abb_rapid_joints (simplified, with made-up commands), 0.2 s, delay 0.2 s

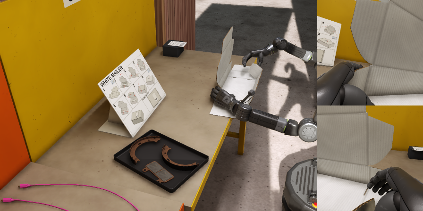R joints 29 35 -14 108 55 -53 31, 557 -165 868, 21 65 -73, 96 2 29, 53, tips 13 13 124, 21 81 125, 4 80 125, -12 81 122, -27 82 109. L joints 33 14 -5 75 92 -42 -24, 640 130 829, 29 -87 -40, -86 -5 -51, 87, tips 30 3 125, 21 -99 125, 4 -101 125, -12 -101 122, -28 -101 104. Torso joints 212. Base. Camera 263 1813 1810, 35 -78 -52, -92 -39 -5
T_ROB_R: MoveAbsJ [29.4,34.8,-14.2,108.4,55.0,-53.4,31.1], v10, fine, tool0;
T_ROB_R: g_MoveTo 52.5;
T_ROB_R: Set_thumb [13.0,13.0,124.1];
T_ROB_R: Set_index [20.9,80.7,125.4];
T_ROB_R: Set_middle [4.1,80.4,125.1];
T_ROB_R: Set_ring [-12.4,80.7,121.7];
T_ROB_R: Set_little [-27.3,82.5,109.4];
T_ROB_L: MoveAbsJ [32.6,14.3,-5.1,75.3,92.3,-41.5,-23.9], v10, fine, tool0;
T_ROB_L: g_MoveTo 87.4;
T_ROB_L: Set_thumb [29.6,2.7,124.7];
T_ROB_L: Set_index [20.7,-98.7,125.2];
T_ROB_L: Set_middle [4.2,-100.7,125.5];
T_ROB_L: Set_ring [-12.4,-100.9,121.6];
T_ROB_L: Set_little [-28.2,-100.6,104.4];
Set_torso [212.4];
Set_base [0.0,0.0,0.0];

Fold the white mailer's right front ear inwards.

T_ROB_R: MoveAbsJ [34.9,30.4,-16.0,99.5,63.2,-56.0,31.3], v200, fine, tool0;
T_ROB_R: g_MoveTo 51.9;
T_ROB_R: Set_thumb [15.3,13.4,124.3];
T_ROB_R: Set_index [20.9,81.2,125.6];
T_ROB_R: Set_middle [4.1,81.0,125.4];
T_ROB_R: Set_ring [-12.4,80.6,121.7];
T_ROB_L: MoveAbsJ [31.6,12.9,-4.8,73.6,92.9,-41.4,-29.0], v100, fine, tool0;
T_ROB_L: g_MoveTo 96.0;
T_ROB_L: Set_thumb [5.7,16.7,119.7];
T_ROB_L: Set_index [21.3,-92.7,126.4];
T_ROB_L: Set_middle [4.1,-100.5,125.5];
T_ROB_L: Set_ring [-12.4,-101.1,121.6];
T_ROB_L: Set_little [-28.3,-100.6,104.4];
Set_torso [211.4];
Set_base [0.0,0.1,0.0];
